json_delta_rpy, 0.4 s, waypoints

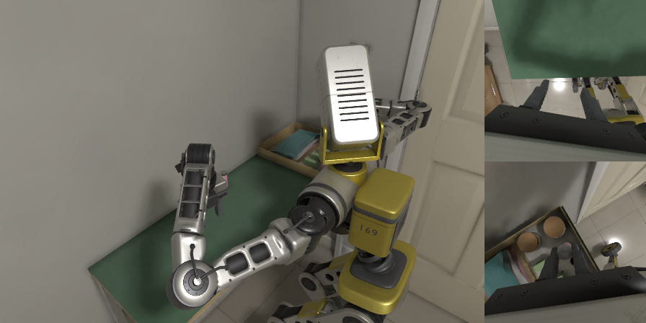R 233 -509 111, -15 -33 -93, -92 39 0, 25. L 307 288 243, 8 -3 -100, -33 -94 0, 61. Base. Camera -216 758 886, 52 -64 -56, -80 -60 -6

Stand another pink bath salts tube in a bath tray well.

{"right": {"position": {"x": 0.7, "y": 0.5, "z": -2.8}, "grip": 0.17}, "left": {"position": {"x": 0.1, "y": -0.1, "z": 0.2}, "rotation": {"roll": -0.2, "pitch": 0.1, "yaw": 0.3}}}
